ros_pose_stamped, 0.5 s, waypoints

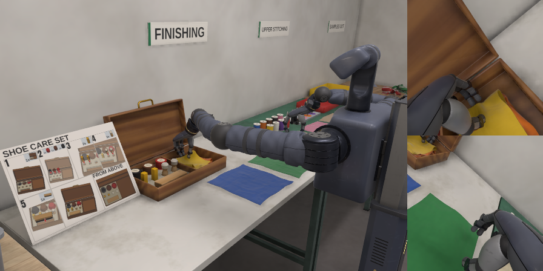R 425 -344 141, 1 0 -100, 100 10 1, 51, tips 15 14 124, 23 80 125, 6 80 125, -10 40 66, -22 39 60. L 749 67 48, -7 0 -100, -100 -2 7, 24, tips 15 -27 124, 24 -67 125, 6 -66 125, -10 -40 66, -21 -39 60. Base. Camera -308 1199 680, 61 -72 -33, -76 -65 3
right_pose: {position: {x: 0.4255, y: -0.3436, z: 0.1415}, orientation: {x: 0.671, y: 0.741, z: 0.003, w: 0.002}}
right_gripper: {position: 0.0506}
right_thumb: {thumb_x: 0.0151, thumb_y: 0.0143, thumb_z: 0.1244}
right_index: {index_x: 0.0233, index_y: 0.0798, index_z: 0.1254}
right_middle: {middle_x: 0.0059, middle_y: 0.0800, middle_z: 0.1253}
right_ring: {ring_x: -0.0099, ring_y: 0.0399, ring_z: 0.0665}
right_little: {little_x: -0.0216, little_y: 0.0393, little_z: 0.0599}
left_pose: {position: {x: 0.7488, y: 0.0674, z: 0.0482}, orientation: {x: 0.715, y: -0.699, z: -0.025, w: 0.025}}
left_gripper: {position: 0.0244}
left_thumb: {thumb_x: 0.0150, thumb_y: -0.0272, thumb_z: 0.1244}
left_index: {index_x: 0.0240, index_y: -0.0669, index_z: 0.1250}
left_middle: {middle_x: 0.0059, middle_y: -0.0663, middle_z: 0.1254}
left_ring: {ring_x: -0.0095, ring_y: -0.0404, ring_z: 0.0660}
left_little: {little_x: -0.0214, little_y: -0.0390, little_z: 0.0596}
base: {forward: 0.0000, left: 0.0000, turn_left: 0.000}

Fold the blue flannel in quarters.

right_pose: {position: {x: 0.4255, y: -0.3435, z: 0.1416}, orientation: {x: 0.671, y: 0.741, z: 0.003, w: 0.002}}
right_gripper: {position: 0.0507}
right_thumb: {thumb_x: 0.0152, thumb_y: 0.0142, thumb_z: 0.1244}
right_middle: {middle_x: 0.0059, middle_y: 0.0801, middle_z: 0.1252}
right_little: {little_x: -0.0214, little_y: 0.0393, little_z: 0.0600}
left_pose: {position: {x: 0.7488, y: 0.0676, z: 0.0515}, orientation: {x: 0.715, y: -0.698, z: -0.025, w: 0.025}}
left_gripper: {position: 0.0243}
left_thumb: {thumb_x: 0.0150, thumb_y: -0.0270, thumb_z: 0.1244}
left_index: {index_x: 0.0240, index_y: -0.0670, index_z: 0.1250}
left_middle: {middle_x: 0.0058, middle_y: -0.0665, middle_z: 0.1254}
left_ring: {ring_x: -0.0096, ring_y: -0.0404, ring_z: 0.0661}
left_little: {little_x: -0.0208, little_y: -0.0388, little_z: 0.0593}
base: {forward: -0.0001, left: 0.0000, turn_left: 0.000}
